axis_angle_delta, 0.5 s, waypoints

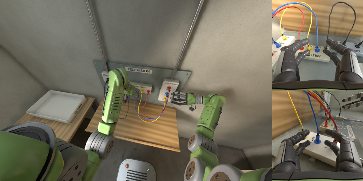R 573 -203 266, 21 91 -37, -6 39 92, 42, tips 18 -29 147, 18 28 146, -18 28 147, -18 -31 147. L 507 106 327, 36 -14 -92, 4 99 -13, 45, tips 19 30 146, 18 -30 146, -18 -30 146, -18 31 147. Base. Head 9 48. Camera 112 11 829, 66 11 -75, 16 -99 0

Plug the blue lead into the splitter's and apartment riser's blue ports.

right position: -7.2 -3.1 1.3; rotation: 0.01 -0.36 -0.93 11.4; gripper: 4.5; thumb: 0.0 -0.2 0.0; index: 0.0 0.1 0.0; middle: 0.0 0.2 0.0; ring: 0.0 0.0 -0.1
left position: 0.0 0.1 0.0; rotation: 0.06 1.00 0.05 0.1; gripper: 4.5; thumb: 0.0 -0.1 0.0; index: 0.0 0.0 0.0; middle: 0.0 0.1 0.0; ring: 0.0 -0.1 0.0
base: 0.0 0.0 0.0
head: 0.1 -0.1
